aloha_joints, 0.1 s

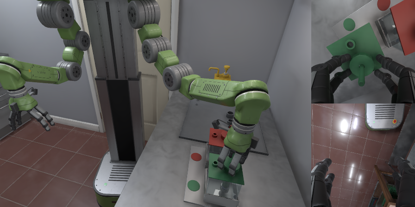R joints 13 -37 67 88 105 165 1, 373 -265 972, 0 0 -100, 0 100 0, 126, tips 18 -74 147, 18 74 147, -18 74 147, -18 -74 147. L joints 35 37 16 53 130 134 53, 542 523 964, 0 0 -100, -74 67 0, 51, tips 19 33 146, 18 -33 146, -18 -33 146, -18 33 146. Torso joints 787. Base. Camera 974 294 1454, -85 -5 -52, -5 100 -1
[0.613, 0.651, 0.277, 0.922, 2.273, 2.337, 0.925, 0.40, 0.019, 0.033, 0.146, 0.018, -0.033, 0.146, -0.018, -0.033, 0.146, -0.018, 0.033, 0.146, 0.232, -0.647, 1.167, 1.544, 1.828, 2.880, 0.025, 1.00, 0.018, -0.074, 0.147, 0.018, 0.074, 0.147, -0.018, 0.074, 0.147, -0.018, -0.074, 0.147, 0.787, 0.000, 0.000, 0.000]

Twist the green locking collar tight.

[0.613, 0.649, 0.280, 0.923, 2.273, 2.340, 0.922, 0.39, 0.018, 0.033, 0.146, 0.018, -0.033, 0.146, -0.018, -0.032, 0.146, -0.018, 0.032, 0.146, 0.232, -0.647, 1.167, 1.545, 1.828, 2.880, 0.025, 1.00, 0.018, -0.074, 0.147, 0.018, 0.074, 0.147, -0.018, 0.074, 0.147, -0.018, -0.074, 0.147, 0.787, 0.000, 0.000, 0.000]
